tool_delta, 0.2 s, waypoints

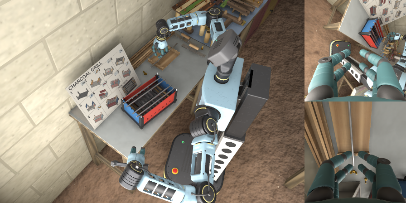R 83 1256 1224, -3 100 0, 75 2 -66, 13, tips 19 -14 131, 19 15 131, -19 14 131, -19 -14 131. L -28 1057 437, 7 77 64, 9 -64 76, 20, tips 19 18 131, 19 -18 131, -19 -18 131, -19 18 131. Base. Camera 2157, 2 83 56, 100 -3 0

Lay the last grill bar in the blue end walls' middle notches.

R565489523498500497500t500500500i500500500m500500500r500500500 L500500500500500500501i500500500m500500500r500500500 B500500500
